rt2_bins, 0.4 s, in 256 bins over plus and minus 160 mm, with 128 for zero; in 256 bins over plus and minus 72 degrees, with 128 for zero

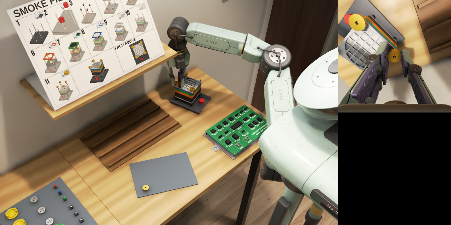R 786 -47 122, -1 0 -100, 40 92 0, 20. Base. Camera -129 732 1164, 54 -44 -71, -62 -78 1

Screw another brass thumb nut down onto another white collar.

0 128 128 128 128 128 49 226 128 128 128
